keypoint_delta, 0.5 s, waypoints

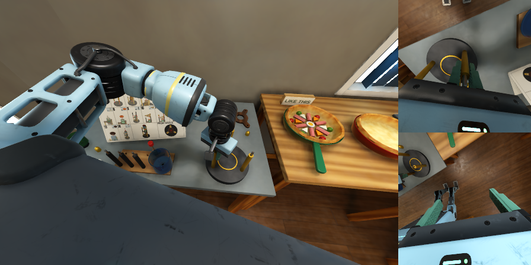R 432 89 29, 0 100 0, 94 0 -34, 110. L 63 460 253, 0 100 0, -78 0 63, 18. Base. Head 20 52. Camera 1357, 0 78 62, 100 0 0

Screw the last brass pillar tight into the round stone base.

R500500500 L500500500529500509471500490 B500500500
